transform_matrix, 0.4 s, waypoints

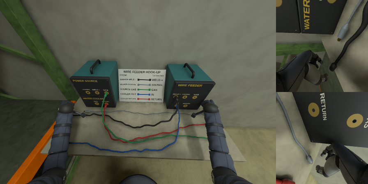R 564 -544 60, 0 -71 -71, 100 -1 0, 21, tips 16 22 124, 15 72 126, 6 43 74, -10 40 66, -22 39 59. L 550 543 61, -6 70 -71, -100 -8 0, 23, tips 16 -21 124, 15 -74 126, 6 -44 74, -10 -40 66, -22 -39 60. Base. Head 0 42. Camera 134 0 636, 74 0 -67, 0 -100 0
right matrix: 0.007 1.000 -0.002 0.564 0.708 -0.007 -0.706 -0.544 -0.706 0.003 -0.708 0.060; gripper: 0.021; thumb: 0.016 0.022 0.124; index: 0.015 0.072 0.126; middle: 0.006 0.043 0.074; ring: -0.010 0.040 0.066; little: -0.022 0.039 0.059
left matrix: 0.062 -0.996 -0.058 0.550 -0.711 -0.085 0.698 0.543 -0.700 -0.002 -0.714 0.061; gripper: 0.023; thumb: 0.016 -0.021 0.124; index: 0.015 -0.074 0.126; middle: 0.006 -0.044 0.074; ring: -0.010 -0.040 0.066; little: -0.022 -0.039 0.060
base: 0.000 0.000 0.000
head: 0.001 0.733

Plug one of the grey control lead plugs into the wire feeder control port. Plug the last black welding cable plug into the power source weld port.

right matrix: 0.036 0.999 -0.031 0.559 0.711 -0.048 -0.702 -0.545 -0.702 0.003 -0.712 0.014; gripper: 0.020; index: 0.015 0.071 0.126; ring: -0.010 0.040 0.065; little: -0.021 0.039 0.059
left matrix: 0.037 -0.999 -0.035 0.549 -0.707 -0.051 0.706 0.546 -0.707 -0.001 -0.708 0.017; gripper: 0.022; thumb: 0.016 -0.020 0.124; index: 0.015 -0.072 0.126; ring: -0.010 -0.040 0.065; little: -0.021 -0.039 0.059
